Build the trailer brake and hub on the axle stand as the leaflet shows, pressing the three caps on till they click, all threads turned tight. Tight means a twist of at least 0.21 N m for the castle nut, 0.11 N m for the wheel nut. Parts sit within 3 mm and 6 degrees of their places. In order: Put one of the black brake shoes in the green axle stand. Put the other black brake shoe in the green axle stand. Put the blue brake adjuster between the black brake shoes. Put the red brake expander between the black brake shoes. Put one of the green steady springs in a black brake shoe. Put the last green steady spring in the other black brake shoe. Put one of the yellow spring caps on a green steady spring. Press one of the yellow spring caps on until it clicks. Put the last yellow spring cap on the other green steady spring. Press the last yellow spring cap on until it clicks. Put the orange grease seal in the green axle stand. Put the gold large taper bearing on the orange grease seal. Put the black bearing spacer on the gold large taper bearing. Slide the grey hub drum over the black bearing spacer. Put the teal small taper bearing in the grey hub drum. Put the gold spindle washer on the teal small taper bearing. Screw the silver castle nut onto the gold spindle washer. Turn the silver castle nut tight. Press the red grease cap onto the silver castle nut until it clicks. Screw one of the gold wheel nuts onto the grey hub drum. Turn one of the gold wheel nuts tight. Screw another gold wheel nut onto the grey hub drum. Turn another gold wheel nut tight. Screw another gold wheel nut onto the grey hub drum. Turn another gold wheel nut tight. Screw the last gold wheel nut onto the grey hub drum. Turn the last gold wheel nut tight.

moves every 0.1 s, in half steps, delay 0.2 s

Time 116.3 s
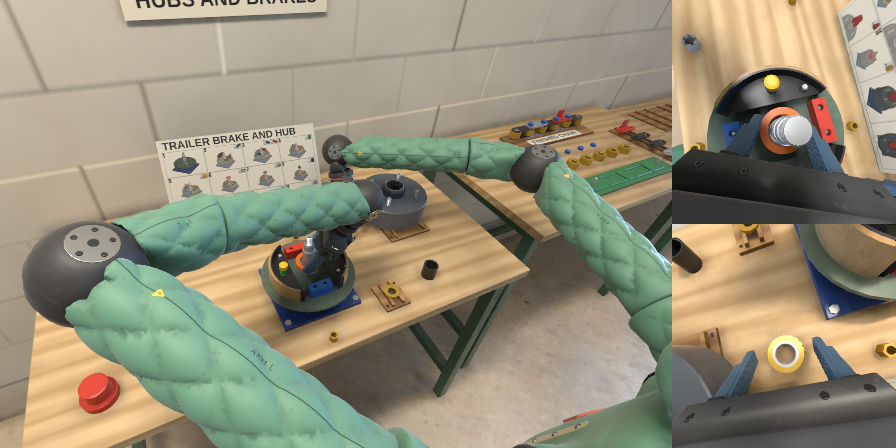C541 R519678452518588455407500463077e630614440 L491664404447585500500500600060e436580317

L504506498
L504506498
L504506498
L502506499
L502504499
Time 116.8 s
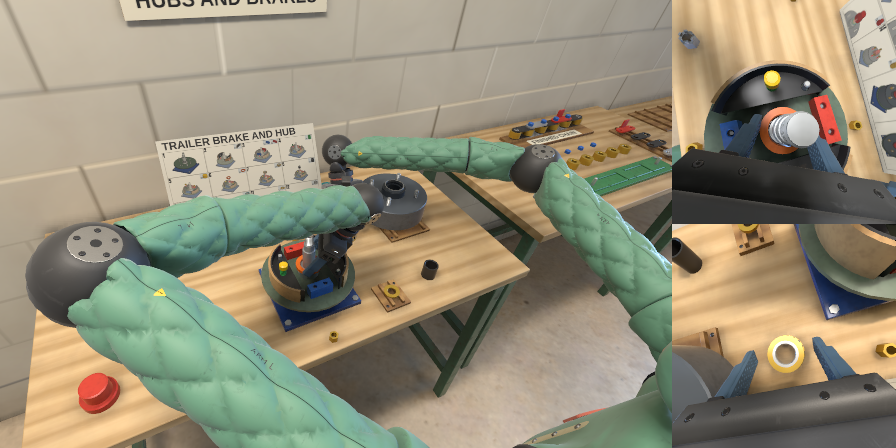C541 R519678452518588455407500463077e630614440 L491666404447585500500500600060e436582318

L504502498
hold
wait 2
L502496499
hold
hold
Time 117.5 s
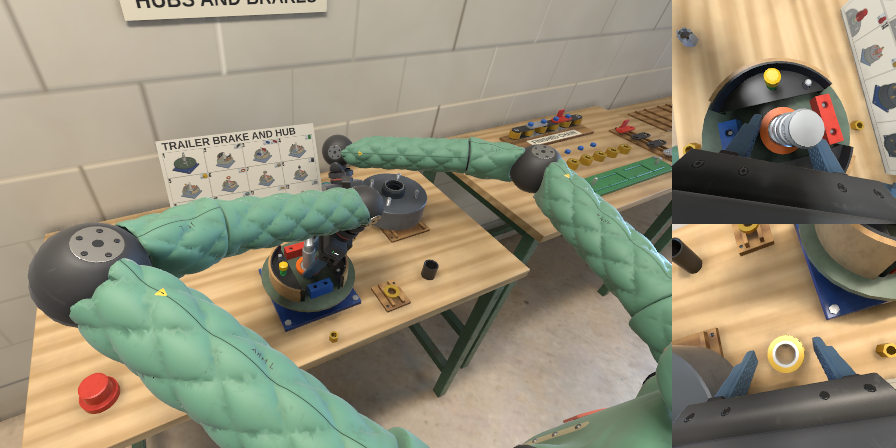C541 R519678452518588455407500463077e630614440 L491667404447585500500500600060e436582318

hold
R504508498 L504496498500500500510
R504520500 L504498498501500502508
R504528500
R504530500 L502498499500500500500
R504522498 L502496499
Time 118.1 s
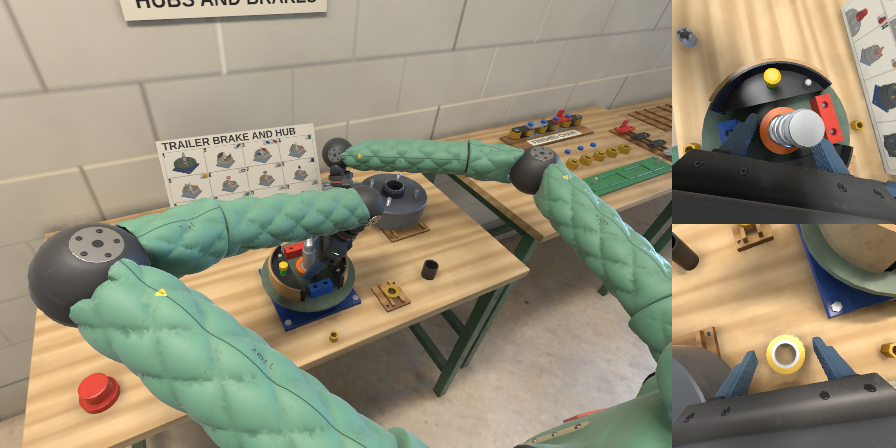C541 R519682452518588455407500463077e630616440 L491667404447585500500500600070e436582318

R502512499 L502492499
R502504499 L504476498
R502502499500500500460 L503456497
R504498498500500500460 L503424497
R503496497500500500460 L502400499e509466485
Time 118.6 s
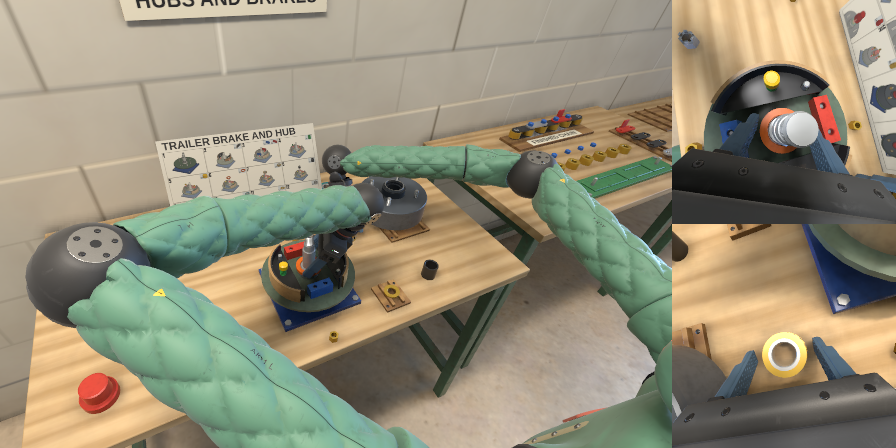C541 R519686452518588455407500463071e630619440 L491663404447585500500500600068e436581317

R502496499501500502490 L502388499e513460484
R502496499501500502490 L498392496499498498500e508466479
R502496499500500500490 L471422484501498491500e485494454
L439460470500500485461e460526428
L418494457501500478500e448552414
